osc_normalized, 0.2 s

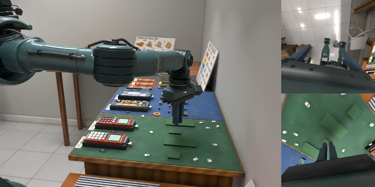R 366 -588 60, 0 -1 -100, -95 33 0, 9. L 313 162 269, 0 0 -100, 0 -100 0, 110. Base. Camera -349 -828 428, 83 44 -34, 47 -88 0

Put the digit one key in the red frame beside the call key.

[-0.038, 0.255, 0.000, 0.004, 0.002, 0.598, 0.85, 0.000, 0.000, 0.000, 0.000, 0.000, 0.000, -1.00, 0.000, 0.000, 0.000]
